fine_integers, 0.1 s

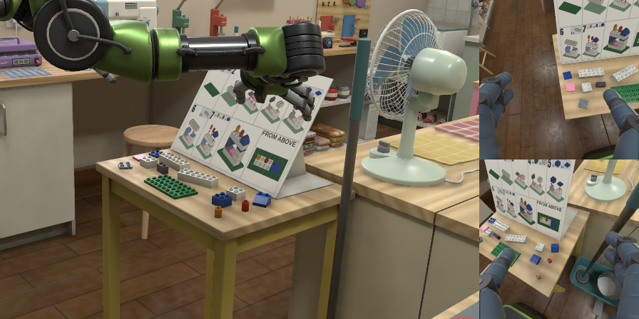R 551 -276 1038, 71 37 -61, 43 -90 -4, 116, tips 0 -67 146, 12 66 147, -12 66 147. L 540 262 1015, 74 -14 -66, -29 -95 -13, 117, tips 0 67 145, 12 -66 147, -12 -66 147. Base. Camera -386 -1032 1323, 71 63 -32, 68 -73 6
55077,-27576,103808,-25643,-5524,-12555,11619,0,-6732,14576,1151,6597,14667,-1152,6597,14667,53997,26207,101531,28125,-5077,12981,11673,0,6740,14549,1152,-6643,14659,-1152,-6643,14659,0,0,0

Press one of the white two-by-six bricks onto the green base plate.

55112,-27561,103788,-25636,-5522,-12561,11577,0,-6717,14591,1151,6607,14658,-1152,6607,14658,54022,26224,101500,28127,-5081,12987,11637,0,6767,14541,1151,-6626,14625,-1151,-6626,14625,4158,3045,-556
